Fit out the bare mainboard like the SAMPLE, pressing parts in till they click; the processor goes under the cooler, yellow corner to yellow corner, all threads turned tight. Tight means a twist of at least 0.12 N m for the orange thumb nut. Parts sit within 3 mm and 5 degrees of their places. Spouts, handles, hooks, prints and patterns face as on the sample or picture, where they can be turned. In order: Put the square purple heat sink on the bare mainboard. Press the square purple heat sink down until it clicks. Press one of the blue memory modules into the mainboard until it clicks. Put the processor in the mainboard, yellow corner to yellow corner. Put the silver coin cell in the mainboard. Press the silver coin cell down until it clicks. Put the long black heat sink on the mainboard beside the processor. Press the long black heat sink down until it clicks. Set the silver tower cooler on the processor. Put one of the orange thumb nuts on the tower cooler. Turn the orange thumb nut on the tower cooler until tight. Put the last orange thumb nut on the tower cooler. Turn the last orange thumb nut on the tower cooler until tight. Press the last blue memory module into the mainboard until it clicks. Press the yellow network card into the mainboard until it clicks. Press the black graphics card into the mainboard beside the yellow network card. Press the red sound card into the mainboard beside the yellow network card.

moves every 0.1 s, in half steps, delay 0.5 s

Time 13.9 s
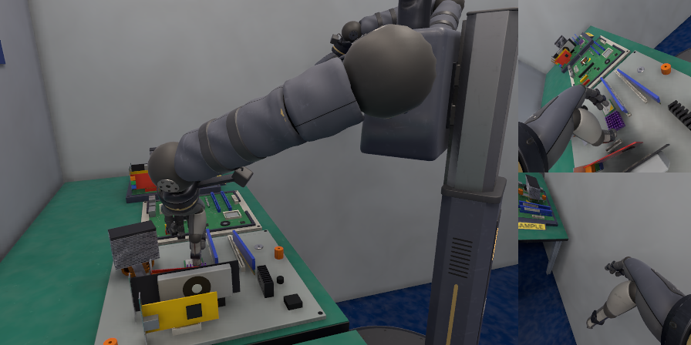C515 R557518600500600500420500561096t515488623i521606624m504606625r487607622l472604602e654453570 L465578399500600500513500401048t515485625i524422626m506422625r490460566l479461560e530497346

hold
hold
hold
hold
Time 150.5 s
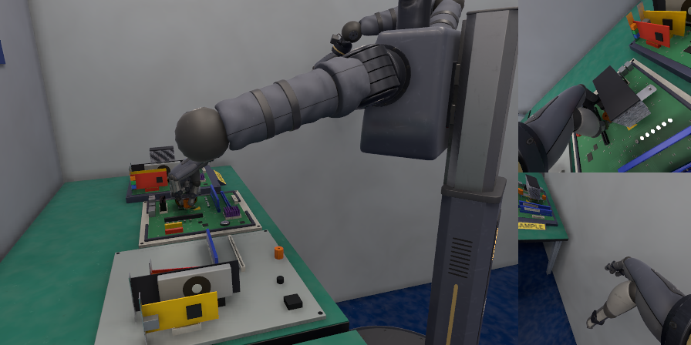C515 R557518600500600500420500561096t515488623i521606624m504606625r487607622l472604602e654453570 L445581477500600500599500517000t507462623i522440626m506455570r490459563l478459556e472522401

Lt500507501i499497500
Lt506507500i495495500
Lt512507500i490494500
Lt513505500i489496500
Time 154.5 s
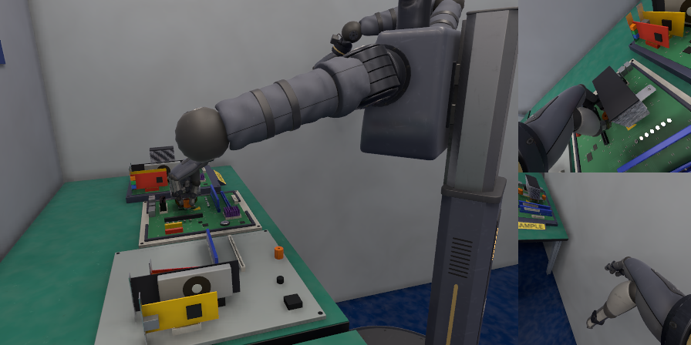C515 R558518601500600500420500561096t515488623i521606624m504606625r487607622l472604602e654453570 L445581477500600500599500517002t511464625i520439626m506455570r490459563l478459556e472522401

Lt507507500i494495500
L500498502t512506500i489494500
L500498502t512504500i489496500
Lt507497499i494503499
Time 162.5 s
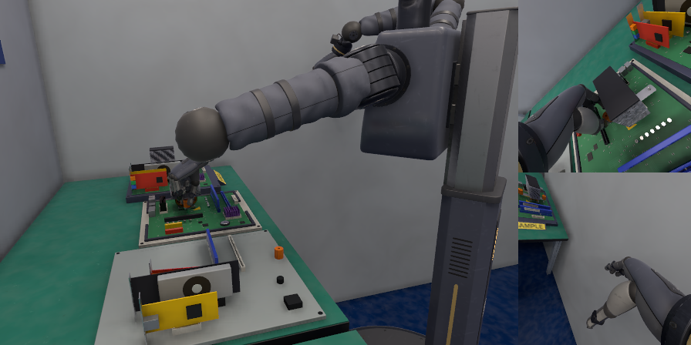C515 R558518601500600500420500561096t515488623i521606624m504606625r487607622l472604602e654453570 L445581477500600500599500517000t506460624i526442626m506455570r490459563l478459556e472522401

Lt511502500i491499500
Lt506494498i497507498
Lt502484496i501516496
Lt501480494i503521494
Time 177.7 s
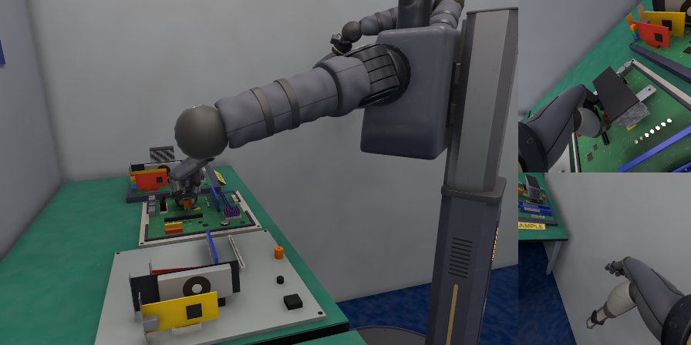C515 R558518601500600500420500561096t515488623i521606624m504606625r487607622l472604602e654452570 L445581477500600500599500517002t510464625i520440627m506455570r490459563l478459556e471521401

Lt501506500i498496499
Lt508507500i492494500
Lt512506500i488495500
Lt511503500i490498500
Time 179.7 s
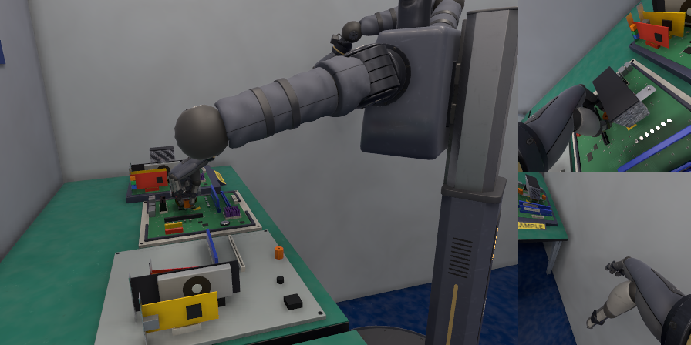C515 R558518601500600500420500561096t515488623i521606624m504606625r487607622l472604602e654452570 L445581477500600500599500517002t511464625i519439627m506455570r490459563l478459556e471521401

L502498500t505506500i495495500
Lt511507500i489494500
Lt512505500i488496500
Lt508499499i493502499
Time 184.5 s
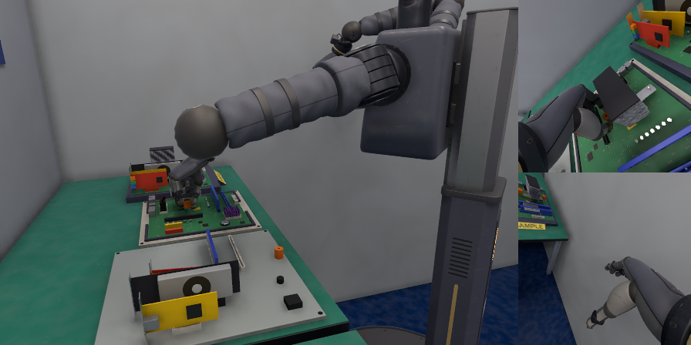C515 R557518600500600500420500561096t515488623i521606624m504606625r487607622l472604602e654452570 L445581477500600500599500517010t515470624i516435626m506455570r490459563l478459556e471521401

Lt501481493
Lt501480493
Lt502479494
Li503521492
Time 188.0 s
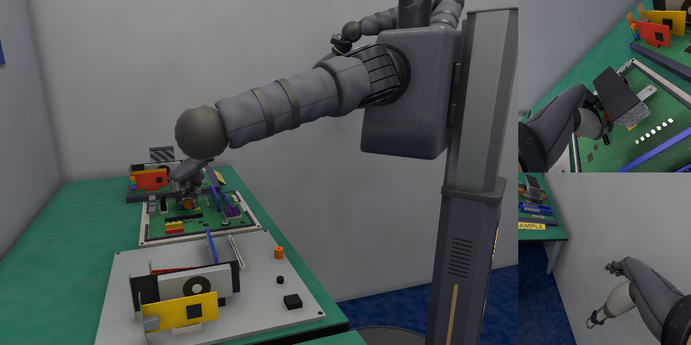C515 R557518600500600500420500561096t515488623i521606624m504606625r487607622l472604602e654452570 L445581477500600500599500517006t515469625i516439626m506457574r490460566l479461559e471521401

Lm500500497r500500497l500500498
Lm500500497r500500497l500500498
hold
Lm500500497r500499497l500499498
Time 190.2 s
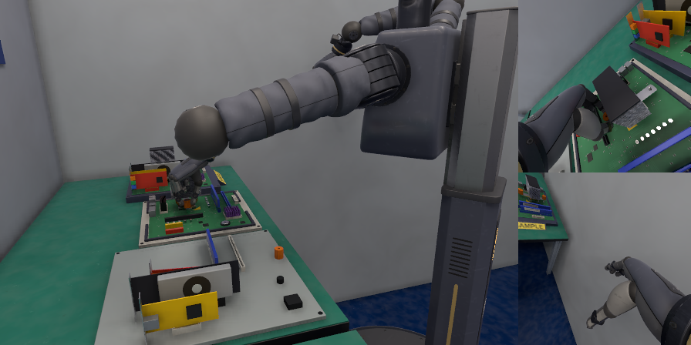C515 R557518600500600500420500561096t515488623i521606624m504606625r487607622l472604602e654452570 L445581477500600500599500517008t515469624i515438625m507455565r490458557l478459552e471521401

Lt501480495i503520495m500500501l501500501
Lt497481495i503520494r500500501
Li503520493
Lt497481494i503520492m500500501
Lt499480493
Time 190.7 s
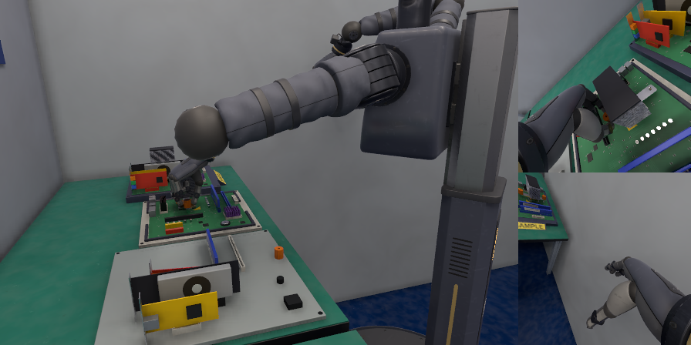C515 R557518600500600500420500561096t515488623i521606624m504606625r487607622l472604602e654452570 L445581477500600500599500517010t516471624i516437625m507455568r490459560l478459554e471521401

Lt499479493
Lt499478493i504520492
Lt500478494l500500501
Lt500478494i504520493
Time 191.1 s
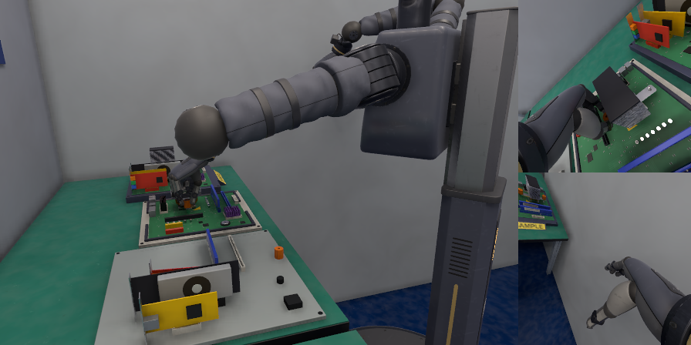C515 R558518601500600500420500561096t515488623i521606624m504606625r487607622l472604602e654452570 L445581477500600500599500517004t515467624i516440626m507455568r490459561l479459555e471521401

Lt500478494
Lt489496499i506505499
Lt487498499i505503499
Lt488499498i505502499
L502500502t497502499i501499499
L502498502t504506499i496495499
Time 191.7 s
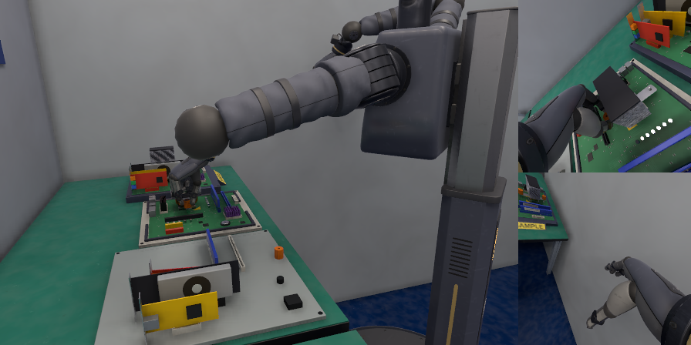C515 R558518600500600500420500561096t515488623i521606624m504606625r487607622l472604602e654452570 L445581477500600500599500517003t515466625i519440626m507455569r490459562l478459556e471521401

L500498500t510507500i490494500
Lt513505500i489496500
Lt509500500i492501500
L500500500t505491498i498510498
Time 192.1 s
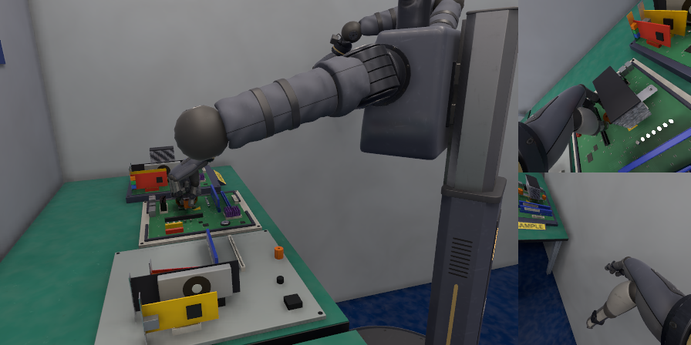C515 R557518600500600500420500561096t515488623i521606624m504606625r487607622l472604602e654452570 L445581477500600500599500517000t503464624i527442626m507455569r490459562l478459556e471521401

Lt502482495i502518495
Lt501480494i503520494
Lt497481494i503520493
Li504520493
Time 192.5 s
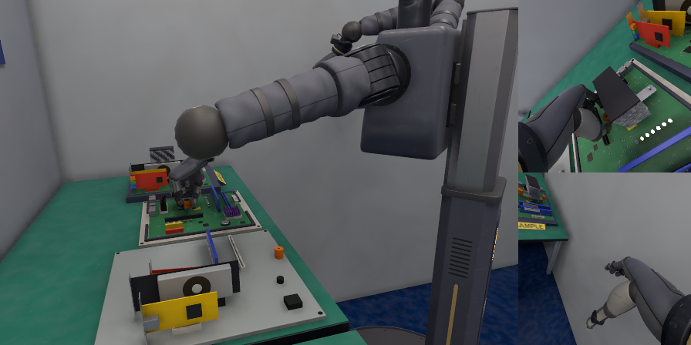C515 R557518600500600500420500561096t515488623i521606624m504606625r487607622l472604602e654452570 L445581477500600500599500517010t512471624i518436626m507455569r490459562l478459556e471521401

Lt498480494i504520492
hold
Lt499479494i502521492
Lt500478493
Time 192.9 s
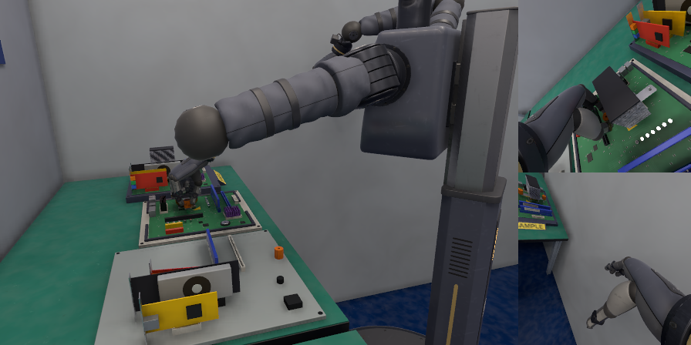C515 R557518600500600500420500561096t515488623i521606624m504606625r487607622l472604602e654452570 L445581477500600500599500517004t515467624i516440626m507455569r490459562l478459556e471521401

Lt500478493
Lt500478494i502521493
hold
Lt499486497i503514496
Lt492494498i504507497
Lt487499498i506502498
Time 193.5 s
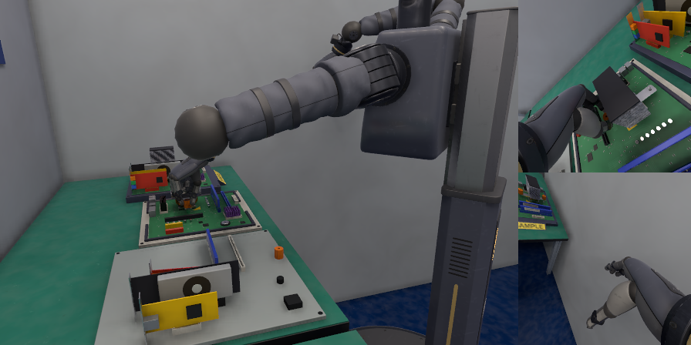C515 R558518600500600500420500561096t515488623i521606624m504606625r487607622l472604602e654452570 L445581477500600500599500517003t514466625i518440626m507455569r490459562l478459556e471521401

Lt490500498i503499499
Lt498503499i498495500
Lt507506500i492494500
Lt511506500i489495500
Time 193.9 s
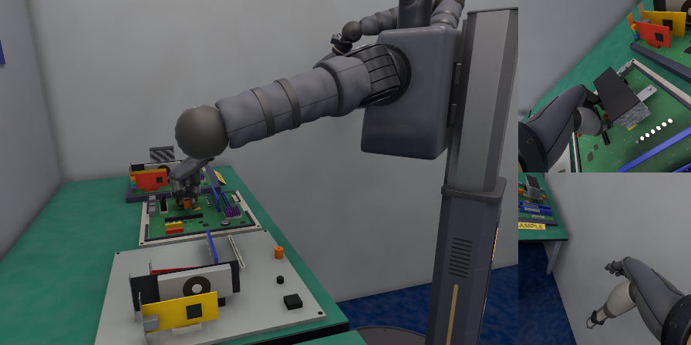C515 R558518600500600500420500561096t515488623i521606624m504606625r487607622l472604602e654452570 L445581477500600500599500517003t514466626i524441627m507455569r490459562l478459556e471521401

Lt499499500i501500500
Lt501500500i499499500m500501503r500500501l500500501
Lt504501500i496498500m499501505r500500502l501502503
hold
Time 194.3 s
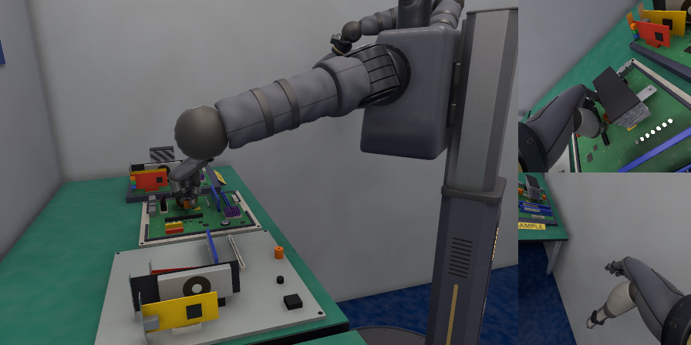C515 R557518600500600500420500561096t515488623i521606624m504606625r487607622l472604602e654452570 L445581477500600500599500517004t504467624i526440625m507455569r490459562l478459556e471522401

Lt504503500i497498500r500500502
L502500498i498499500r500500502l500500501
hold
Lr500501501
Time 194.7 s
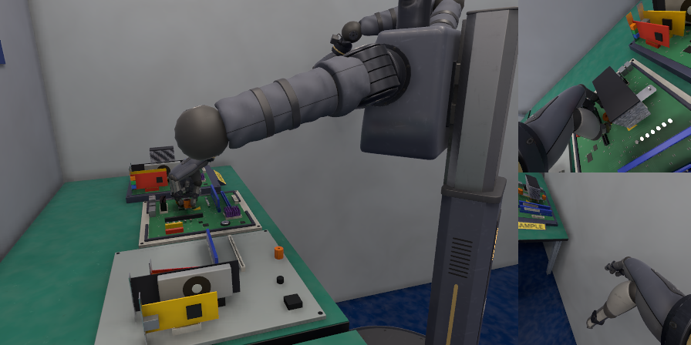C515 R557518601500600500420500561096t515488623i521606624m504606625r487607622l472604602e654452570 L445581477500600500599500517008t510469624i521437626m507456571r490459562l478460557e471521401

Lr500501501
hold
hold
Lt500495500i500505500
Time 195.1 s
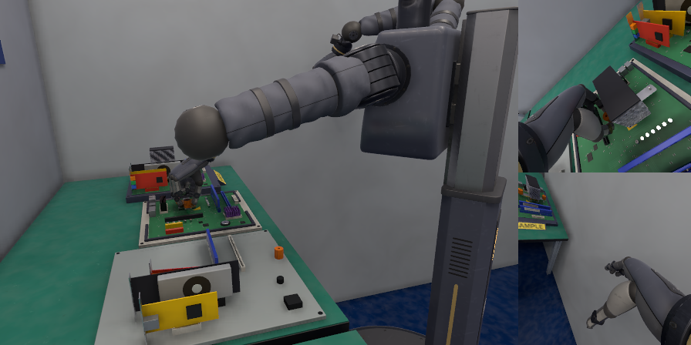C515 R557518601500600500420500561096t515488623i521606624m504606625r487607622l472604602e654452570 L445581477500600500599500517012t515472624i516434626m506456574r490459565l479461559e471521401

hold
Li501506500
Lt500496500i500501500
Lt500498500
Lt500495499i501508498r500500499
Lt501489496i502515495m500500497r500500497l501500498
Lt501484494i503520493
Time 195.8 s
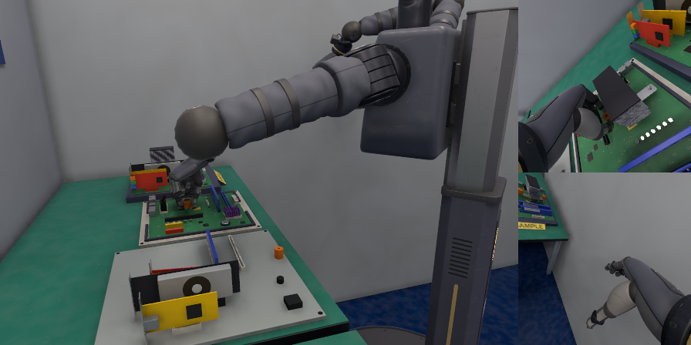C515 R557518600500600500420500561096t515488623i521606624m504606625r487607622l472604602e654452570 L445581477500600500599500517007t515469624i515438626m506456574r490460566l479461560e471521400

Li503518493m500500497r500500497l501500497
Lt502484495i503518494m500500497r500500497
Lm500500497r500500497l501500497
Lm500500497r500500497
Li503518493m500500497r500500497l500500498
Lm500500497r500499497l500500498
hold
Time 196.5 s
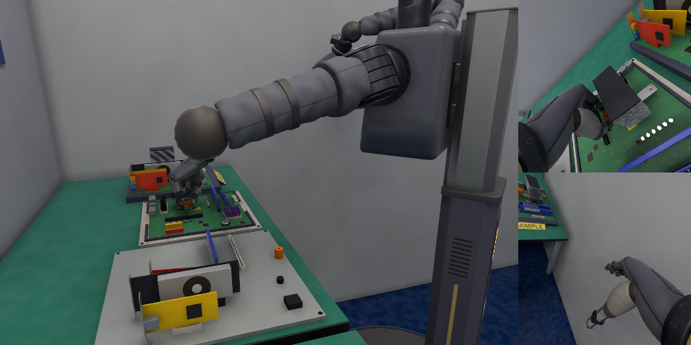C515 R557518600500600500420500561096t515488623i521606624m504606625r487607622l472604602e654452570 L445581476500600500599500517004t515467624i516440625m506456571r490460562l479461557e471521400

Lm500500497l500499498
hold
Lm500499497r499499499l500499499
hold
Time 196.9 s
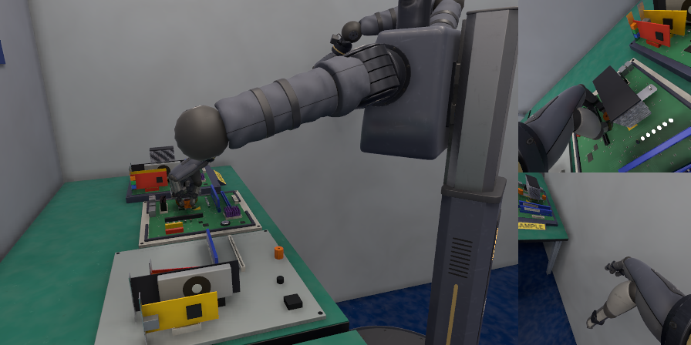C515 R557518600500600500420500561096t515488623i521606624m504606625r487607622l472604602e654452570 L445581476500600500599500517004t515467624i515440626m506456567r490460559l479461554e471521400

hold
Lr500498499l500499499
hold
hold
Lt501489497i502511497m500500501r500501501l500501501
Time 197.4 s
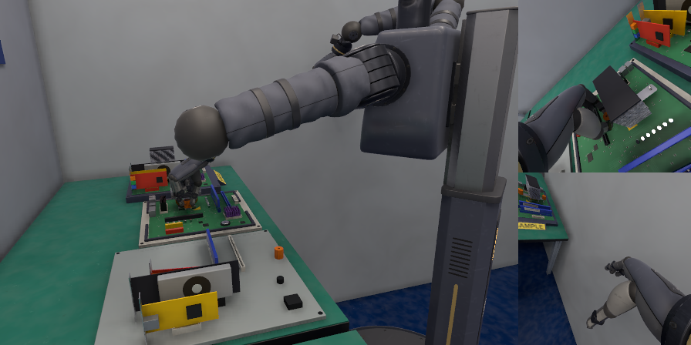C515 R557518600500600500420500561096t515488623i521606624m504606625r487607622l472604602e654452570 L445581476500600500599500517004t515467624i516440626m506455563r490459557l479460552e471521400

Lt500503500i500497500m500500502r500501502l500501502
Lt500505500i500495500m500500503r500501503l501501503
Lr500501503
Lt501502500m500500502l501500502
Lm500501502r500500502
Lt501499500i499501500l500500501
Lt501493499i500507499r500500501l500500501
Lt501485496i502516496m500500501
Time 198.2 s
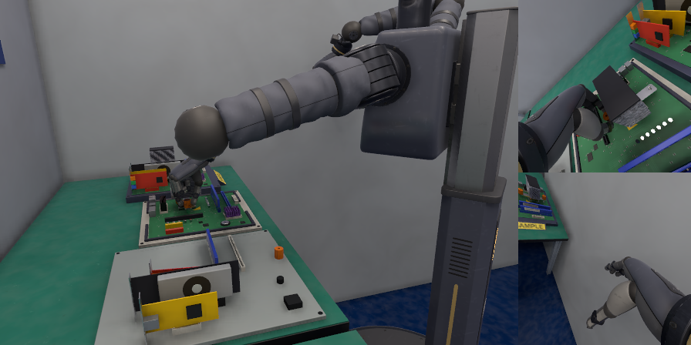C515 R557518600500600500420500561096t515488623i521606624m504606625r487607622l472604602e654452570 L445581477500600500599500517010t515470624i516436626m506455565r490458559l478460553e471521400

Lt501480494i503521494
Lt497482494i504521493r500500501
Lt497482494m500500501l500500501
Lt498481494
Lt498480494i502521492
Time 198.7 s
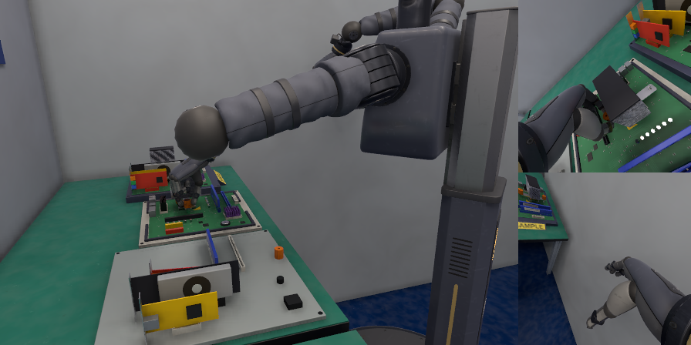C515 R557518600500600500420500561096t515488623i521606624m504606625r487607622l472604602e654452570 L445581477500600500599500517006t516468624i515438626m506456567r490459561l478460555e471521400

Lt499479494i502521492
hold
Lt500478494
Li502522492
Li502522493
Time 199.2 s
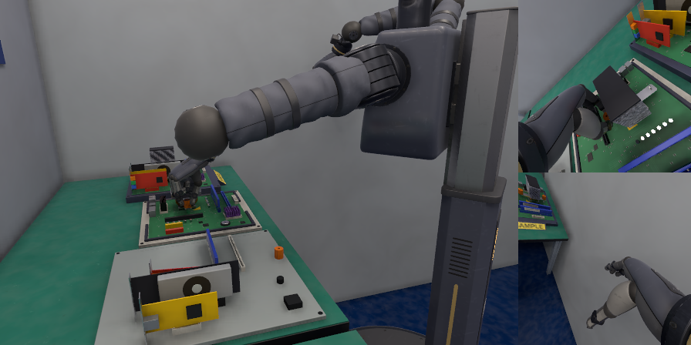C515 R557518600500600500420500561096t515488623i521606624m504606625r487607622l472604602e654452570 L445581477500600500599500517003t514466624i516440626m506456568r490459562l478460556e471521400

Lt489497499i506506499
Lt487499499i506503499
Lt488499498i504502498
Lt498503499i500499499m500500501
Lt505506500i494495500
Lt511507500i489494500
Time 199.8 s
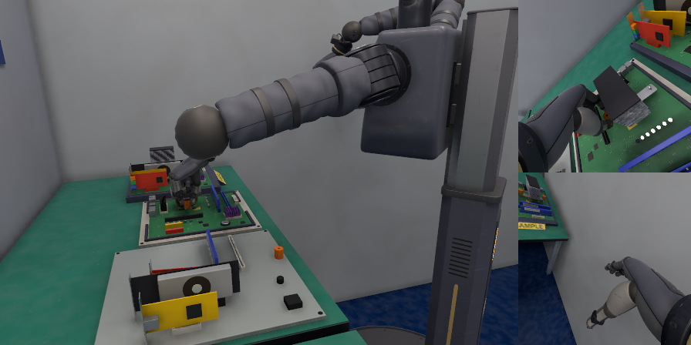C515 R558518600500600500420500561096t515488623i521606624m504606625r487607622l472604602e654452570 L445581477500600500599500517002t515465626i522439627m506456569r490459562l478460556e471521400

Lt512505500i489496500
Lt509499499i494503499
Lt504489497i499512497
Lt502481495i503520495
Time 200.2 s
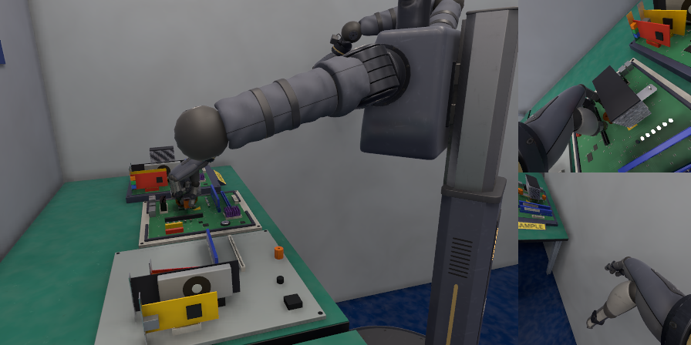C515 R557518600500600500420500561096t515488623i521606624m504606625r487607622l472604602e654452570 L445581477500600500599500517001t502465624i528441626m506456569r490459562l478460556e471522401

Lt497481495i503521494
Li503520493
Lt498481494i503520492
hold
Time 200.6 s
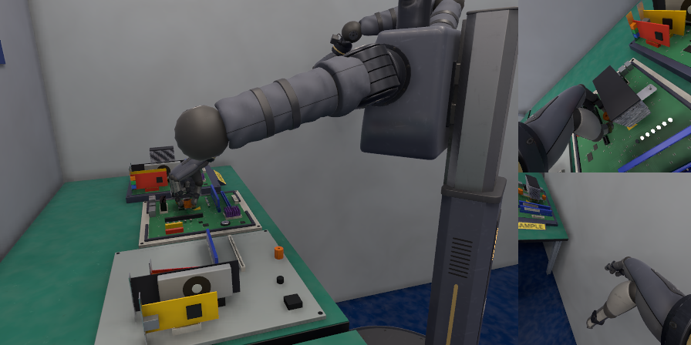C515 R557518600500600500420500561096t515488623i521606624m504606625r487607622l472604602e654452570 L445581477500600500599500517009t515470624i516436626m506456569r490459562l478460556e471521400

Lt499480493i503521491
Lt499479494i502521492
Lt500478494
Li501521492
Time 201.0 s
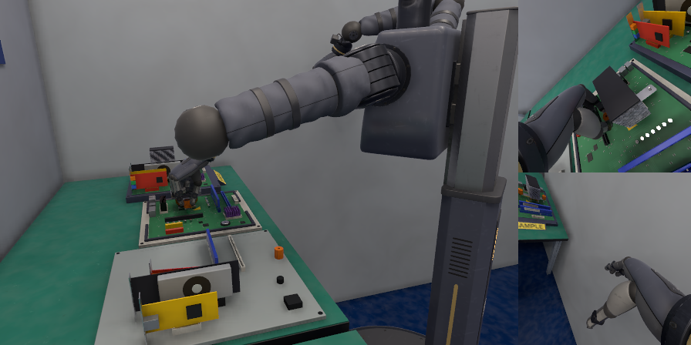C515 R557518601500600500420500561096t515488623i521606624m504606625r487607622l472604602e654452570 L445581477500600500599500517004t514466624i516440626m506456569r490459562l478460556e471521400

Lt500478494
Lt503483496i501518495
Lt498488497i499514496
Lt490496498i501506498
Lt486499498i503502498
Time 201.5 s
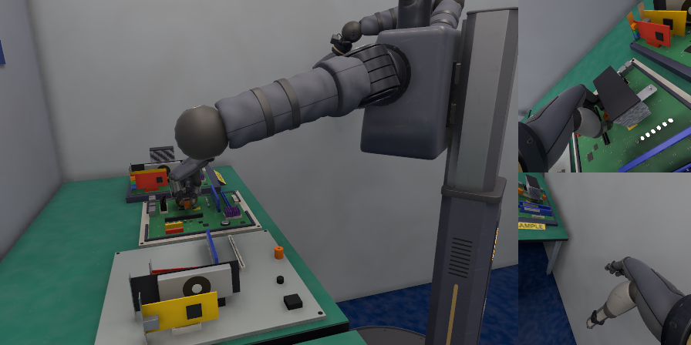C515 R558518600500600500420500561096t515488623i521606624m504606625r487607622l472604602e654452570 L445581477500600500599500517003t514466625i519440626m506456569r490459562l478460556e471521401

Lt491501498i501498499
Lt501505499i496495499
Lt509507500i491494500
Lt511506500i489496500
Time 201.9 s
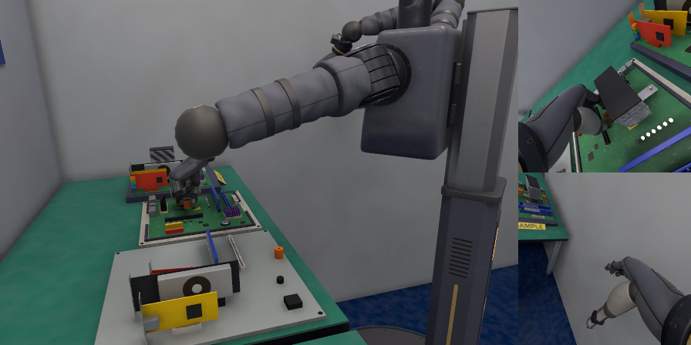C515 R558518600500600500420500561096t515488623i521606624m504606625r487607622l472604602e654452570 L445581476500600500598500517003t515466626i526440627m506456569r490459562l478460556e471521400

L500500500t499499500i501500500
Lt501500500i498499500m500501503r500500502l500500501
Lt504501500i497499500m500501505r500501503l501501503
Lt506499500i494498500r500501504l501501503
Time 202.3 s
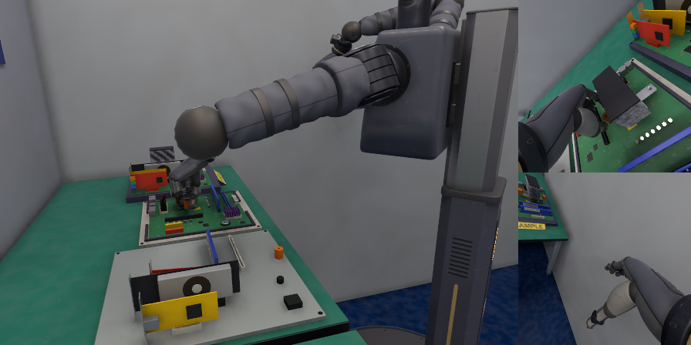C515 R557518600500600500420500561096t515488623i521606624m504606625r487607622l472604602e654452570 L445581477500600500599500517003t504466624i527440626m506456569r490459562l478460556e471522401

Lt503495500i497504500
Li499505500r500500501
Lt500496500i500506500
Lt500499499i500503499
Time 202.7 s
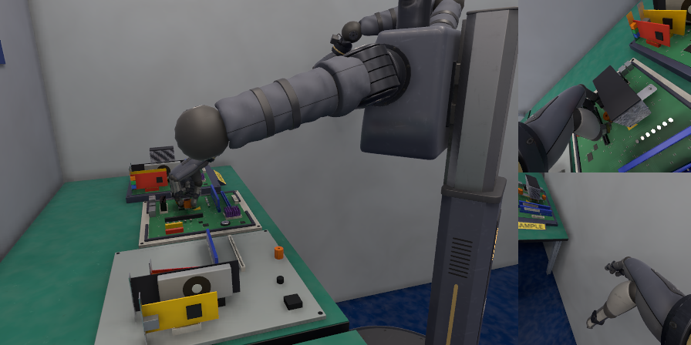C515 R557518601500600500420500561096t515488623i521606624m504606625r487607622l472604602e654452570 L445581476500600500599500517008t509469624i521436626m506456570r490459563l478460556e471521400

Lt501492498i502509497m500500498r500500498l500500499
Lt502486495i503515494m500500497r500500497l500500497
Lt502482494i503517494m500500497r500500497l501500497
Lt502483494m500500497r500500497l501499497
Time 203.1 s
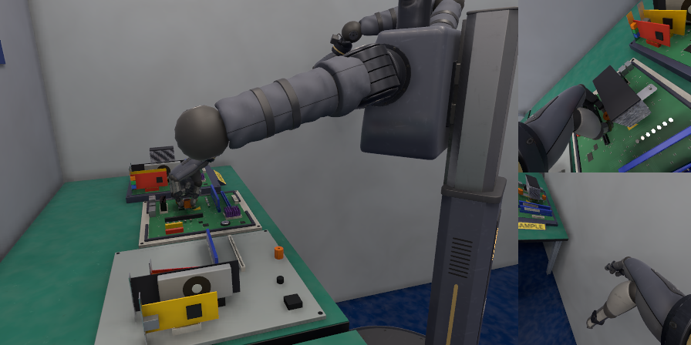C515 R557518600500600500420500561096t515488623i521606624m504606625r487607622l472604602e654452570 L445581476500600500599500517005t515468624i515438626m506457574r490460566l479461559e471521400

Lm500500497r500500497
Lm500500497r500500497l500500498
Lm500500497r500500497l500500498
hold
Lm500500497r500499497l500499498
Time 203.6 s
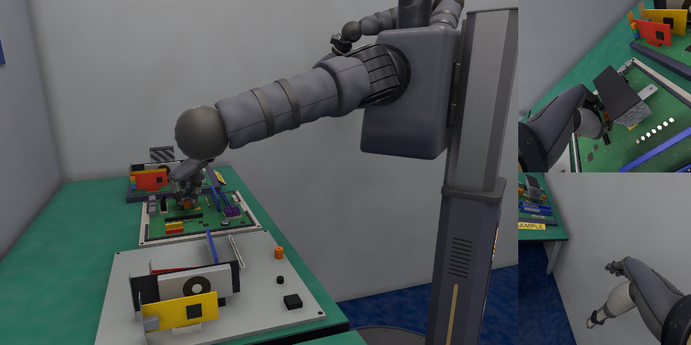C515 R557518600500600500420500561096t515488623i521606624m504606625r487607622l472604602e654452570 L445581476500600500599500517003t515466624i516440625m506456572r490460563l479461557e472521400

hold
Lm500500497l500499498
Lr499499499l500499499
hold
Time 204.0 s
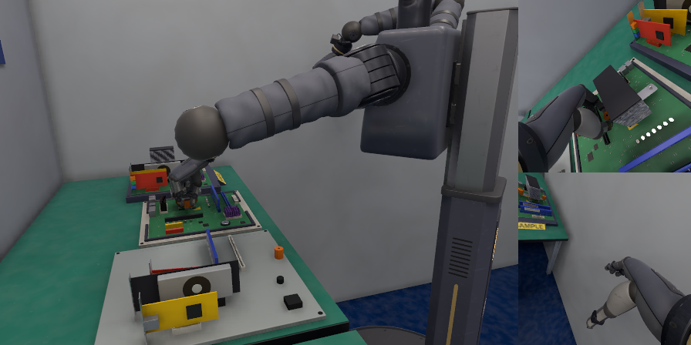C515 R557518600500600500420500561096t515488623i521606624m504606625r487607622l472604602e654452570 L445581476500600500599500517003t515466624i516440625m507456568r490460559l479460554e472521400

Lm500499499r499499499
hold
hold
hold
hold
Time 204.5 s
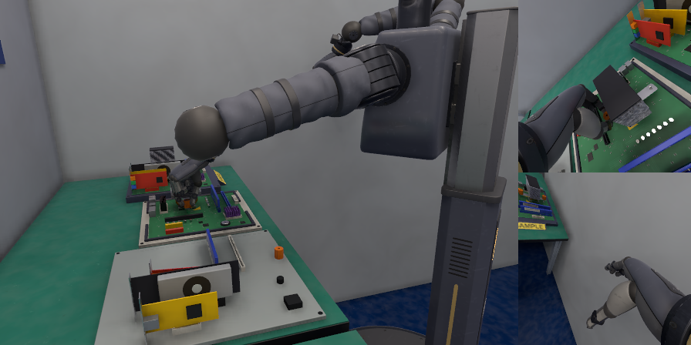C515 R557518600500600500420500561096t515488623i521606624m504606625r487607622l472604602e654452570 L445581476500600500599500517003t515466624i516439625m507456564r490458557l478459551e472521400

Lt501485495i502515495m500500501r500500501
Lt500500499i500500499m500500502l500500501
Lt500505500i500495500m500500503r500501502l500501502
Lr500501502l500501502
Lt501503500m500500502r500500502l501501502
Li499499500m500500502r500500502l501500502
Lt501500500r500500502
Lt501495499i500505499
Lt501487497i502513497m500500501r500500501l500500501
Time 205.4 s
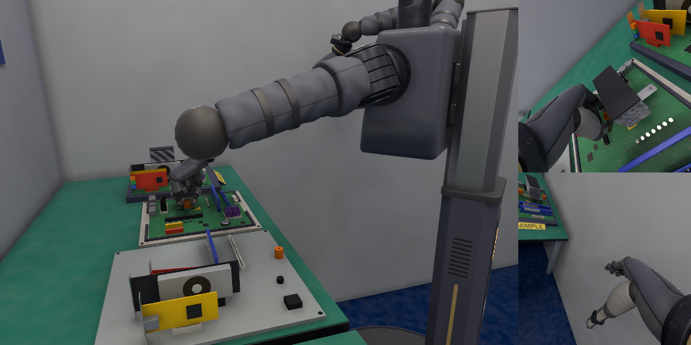C515 R557518600500600500420500561096t515488623i521606624m504606625r487607622l472604602e654452570 L445581477500600500599500517008t515469624i516436625m507455566r490459558l478459553e471522400

Lt501480495i503520495
Lt497481495i503520494m500500501
Lt497481494m500500501r500500501
Li504520493
Lt499480493i504520492l501500501
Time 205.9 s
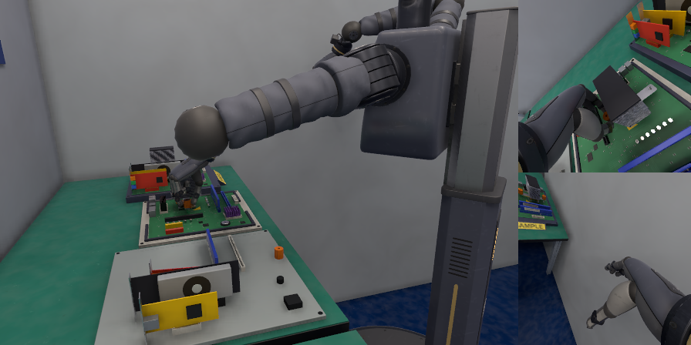C515 R557518600500600500420500561096t515488623i521606624m504606625r487607622l472604602e654452570 L445581477500600500599500517007t516468623i515437625m507455568r490459561l478460555e471521400

Lt500479493
Lt500478493i503521492m500500501
Lt500478494
hold
Lt501478494i497522492
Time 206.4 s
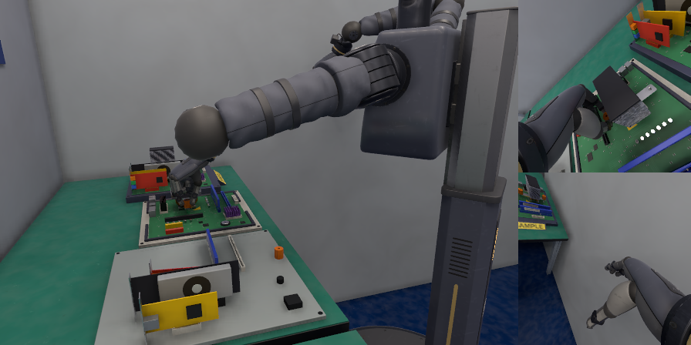C515 R558518601500600500420500561096t515488623i521606624m504606625r487607622l472604602e654452570 L445581477500600500599500517003t514466624i516439626m507455569r490459562l478460556e471521400

Lt490496499i501504500
Lt489497498i503502499
Lt488498498i503501499
Lt496502499i501499499
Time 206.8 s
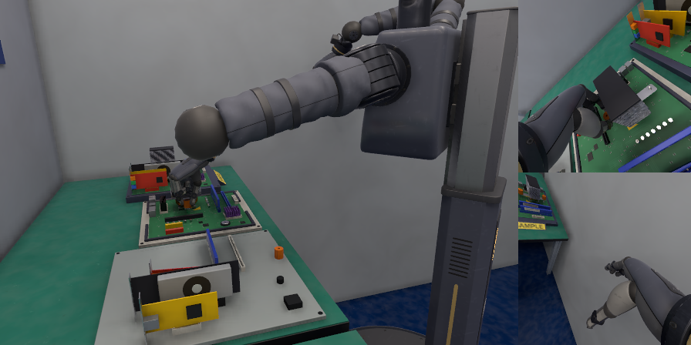C515 R558518600500600500420500561096t515488623i521606624m504606625r487607622l472604602e654452570 L445581476500600500599500517002t514465625i523440626m507455570r490459562l479460556e471521400

L502498502t503506500i496496499
Lt510507500i491494499
Lt513506500i488496500
L498500498t510501500i492500500
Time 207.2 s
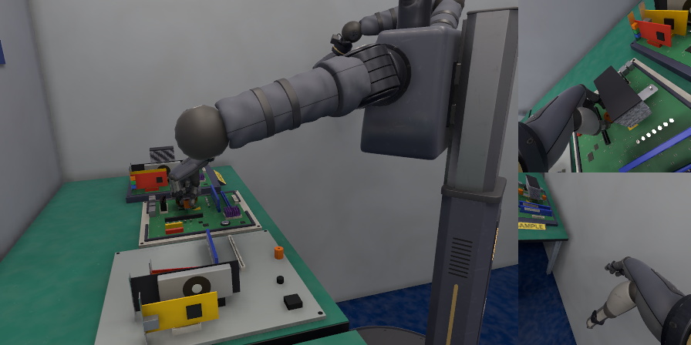C515 R557518600500600500420500561096t515488623i521606624m504606625r487607622l472604602e654452570 L445581476500600500598500517000t506463625i526441627m507455570r490459562l479460556e471521400

Lt505492498i497509498
Lt502483496i502518496
Lt501479494i503520494
Lt497481494
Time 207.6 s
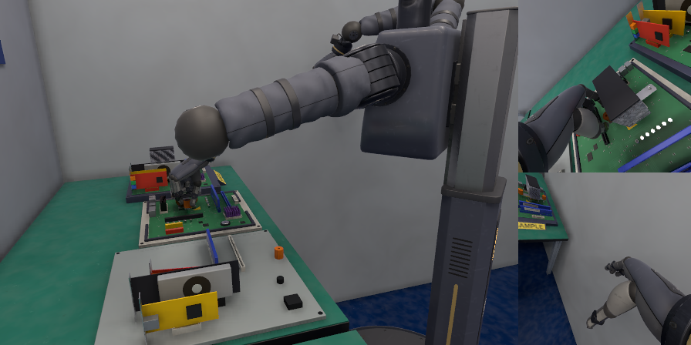C515 R558518600500600500420500561096t515488623i521606624m504606625r487607622l472604602e654452570 L445581477500600500599500517006t507467624i523437625m507455570r490459562l479460556e471522401

Li503519493
Lt498480493
Lt499479493i504520492
Lt500478493
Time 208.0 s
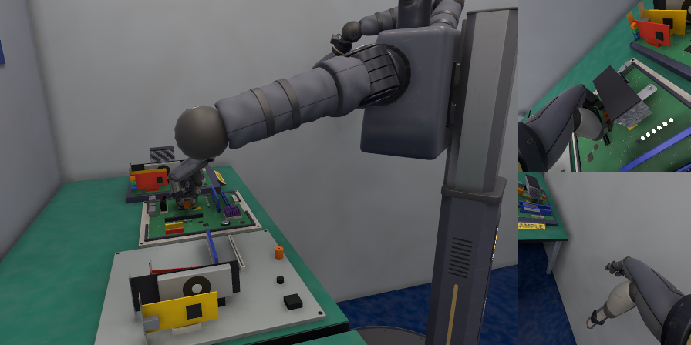C515 R557518600500600500420500561096t515488623i521606624m504606625r487607622l472604602e654452570 L445581476500600500599500517005t516467624i516439625m507455570r490459562l479460556e472521400

hold
Lt501477494i503520493
L500502500
Li501521493
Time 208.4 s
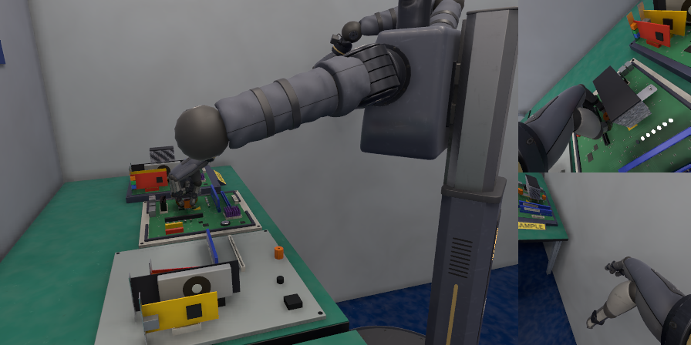C515 R557518601500600500420500561096t515488623i521606624m504606625r487607622l472604602e654452570 L445581477500600500599500517004t514466624i516440625m507455570r490459562l479460556e471521400

Lt500485496i498515495
Lt493493498i499507498
Lt489500499i502498500
Lt491501498i502497499
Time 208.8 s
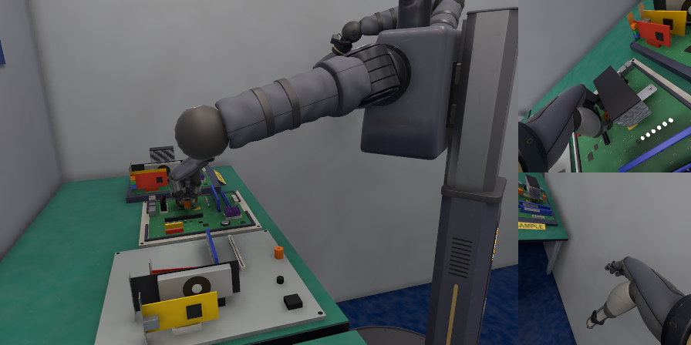C515 R558518600500600500420500561096t515488623i521606624m504606625r487607622l472604602e654452570 L445581476500600500599500517003t514465625i522440626m507455570r490459562l479460556e471521400

Lt498503499i498495500
Lt507506500i493494500
Lt511506500i490495500
Lt499500500i501500500
